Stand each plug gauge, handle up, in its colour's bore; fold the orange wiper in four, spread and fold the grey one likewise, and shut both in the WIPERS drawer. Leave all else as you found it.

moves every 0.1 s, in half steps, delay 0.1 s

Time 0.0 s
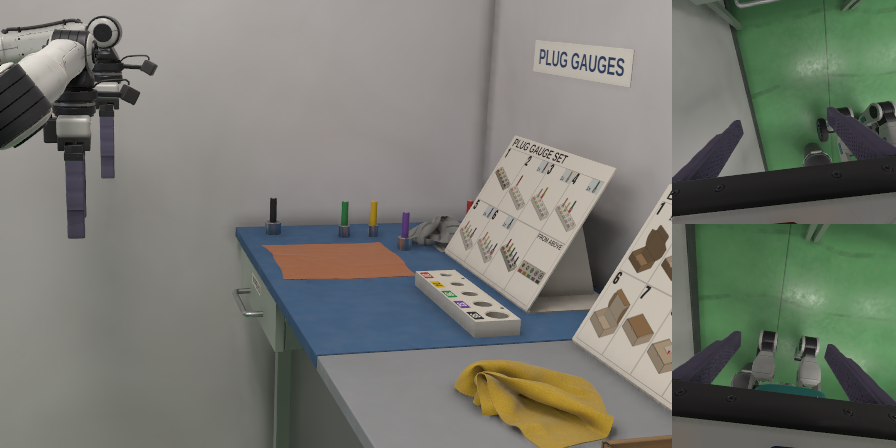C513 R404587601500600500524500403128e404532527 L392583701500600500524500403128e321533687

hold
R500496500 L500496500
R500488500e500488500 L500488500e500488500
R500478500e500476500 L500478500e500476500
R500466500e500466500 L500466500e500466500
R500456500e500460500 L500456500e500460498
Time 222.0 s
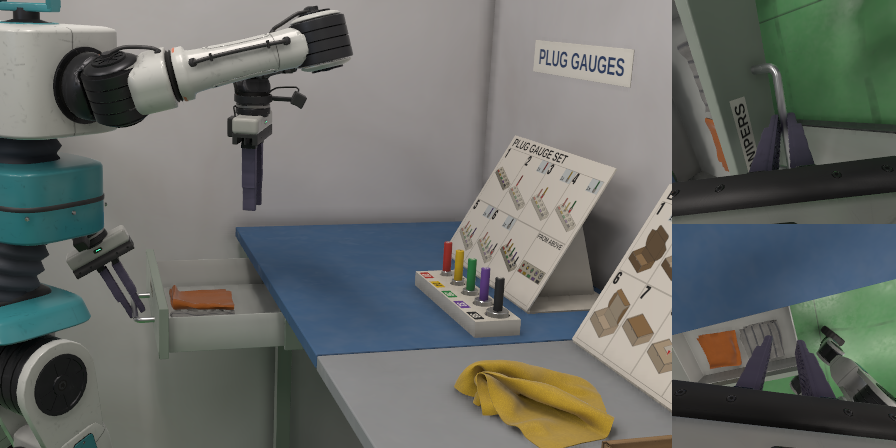C513 R467593674500600501484501401036e497513605 L405659708546588511415548478012e322560738

R507498487
hold
hold
L519494506
L543494512
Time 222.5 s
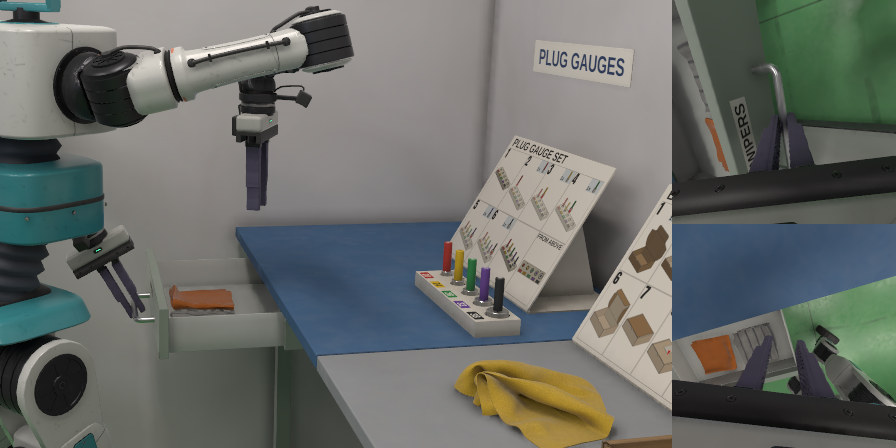C513 R468593672500600500483500402036e497513604 L406659708546588511415548478012e323560738

L567496519
L579496522
L583496523
L585496523
L585496523
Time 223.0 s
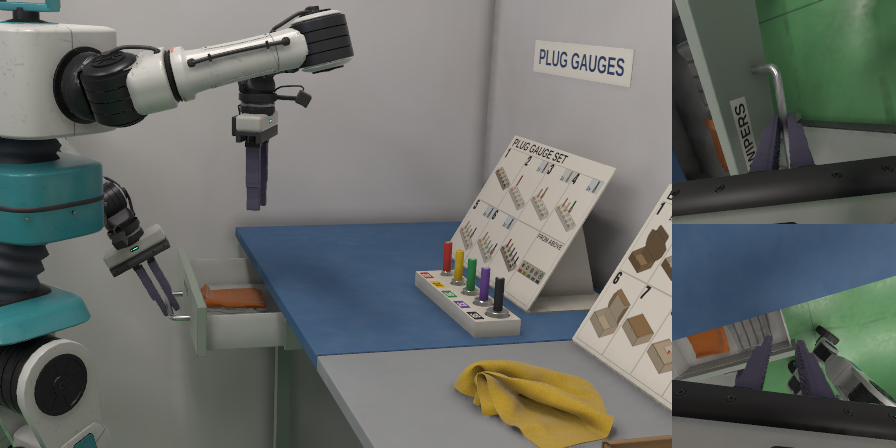C513 R468593672500600500483500402036e497513604 L427659713546588511415547478012e341559737

L585496523e569490485
L583496523
L583496523
L579496522
L574496518
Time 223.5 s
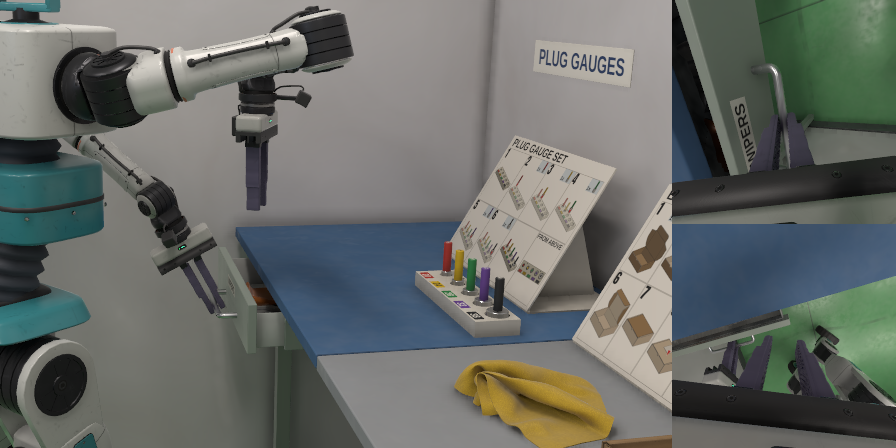C513 R468593672500600500483500402036e497513604 L449659719546588511415547478012e359557731

L558496515
L541496511
L529496508
L523496505
R502500500 L523494507
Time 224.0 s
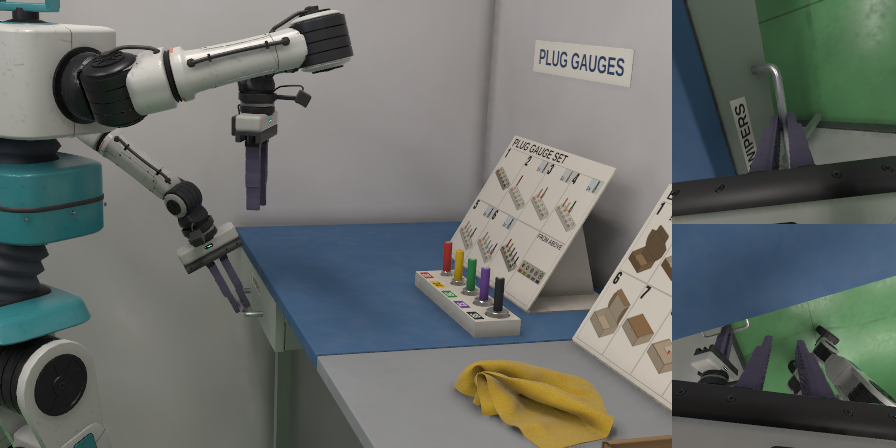C513 R468592672501600500483500402036e497513604 L458659721545589511414546478012e366558727

hold
R504502499 L523494505
hold
L523494505503502495521
R502502502 L514494503
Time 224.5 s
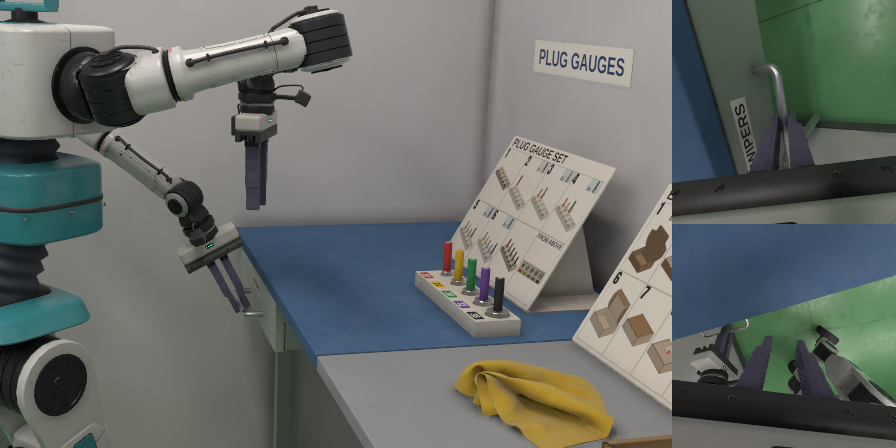C513 R468592672501600500483500402036e497513604 L458659721544589511414546478012e367558726

L506494501
L506494501
L500500500
hold
L496500499
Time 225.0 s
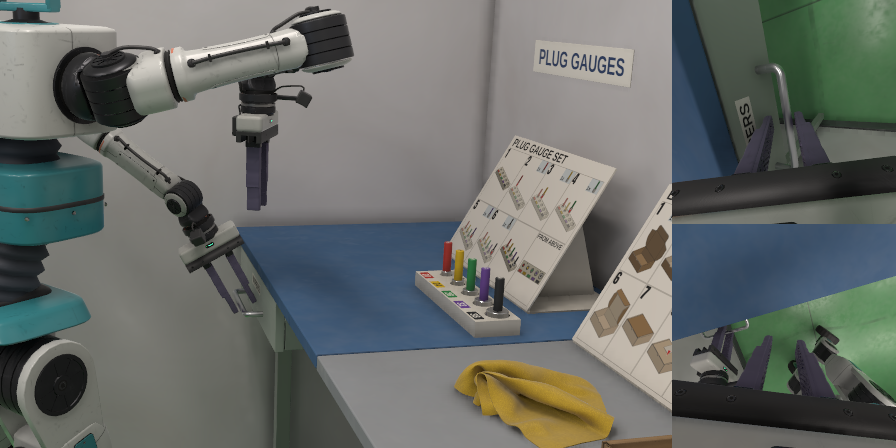C513 R468593672500600500483500402036e497513604 L459658721547588511415548479033e366558727

L488486497
L479468495
L471454493e475462527
L463444490
L454430488
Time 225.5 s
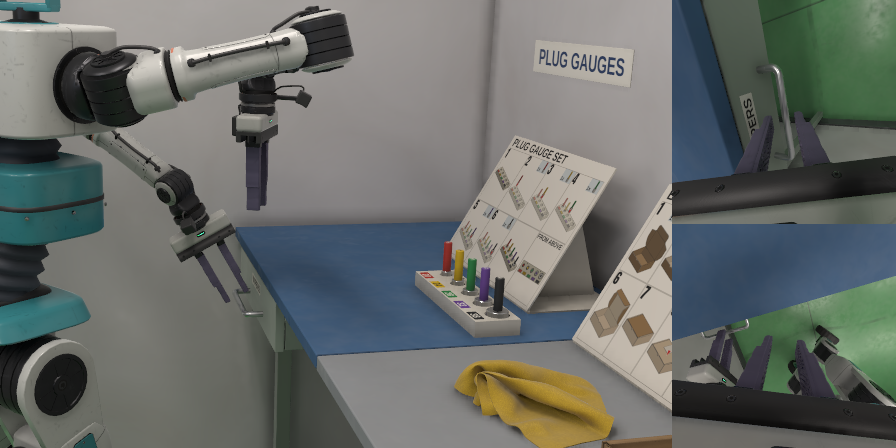C513 R468593672500600500483500402036e497513604 L453648720547588512415548479033e360551733

L444420485
L443422487
L450430487
L461448489
L473466492
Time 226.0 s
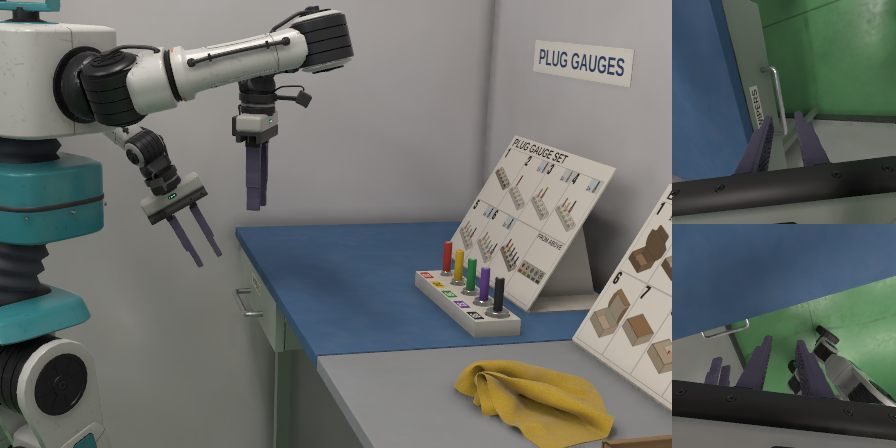C513 R468593672500600500483500402036e497513604 L439629716547587512415549479033e347539740

L486484497
hold
L500500500
hold
hold
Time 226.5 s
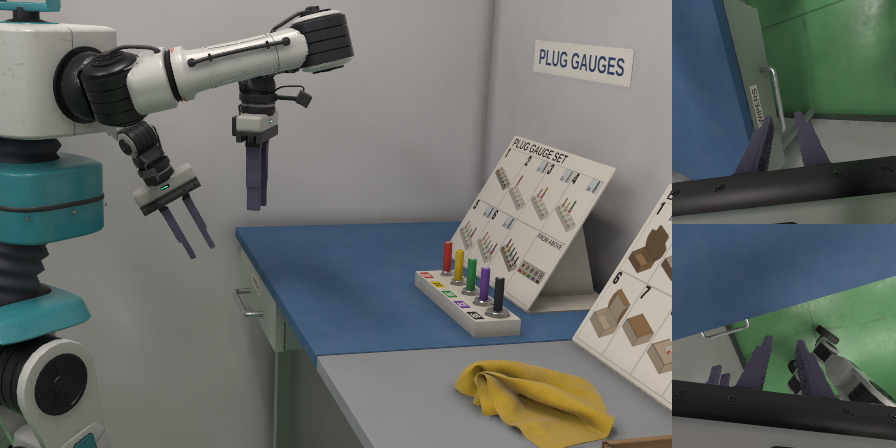C513 R468593672500600500483500402036e497513604 L438627716547588511415548479033e345537741

hold
hold
hold
hold
hold
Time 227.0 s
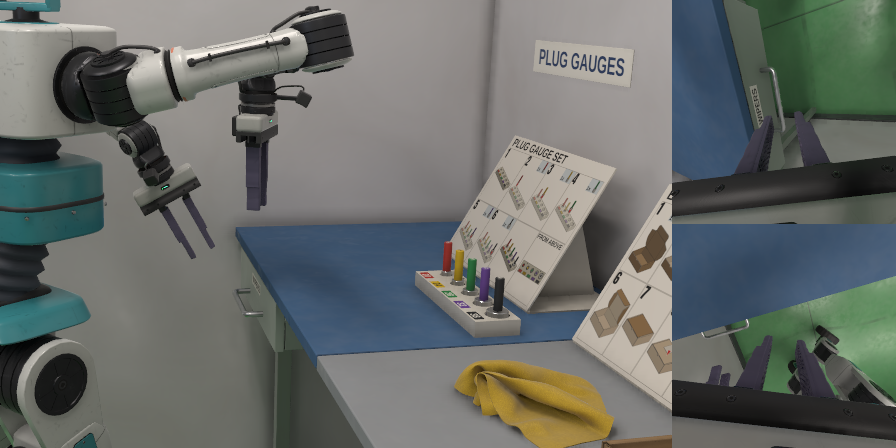C513 R468593672500600500483500402036e497513604 L438627716547588511415548479033e346537741

done
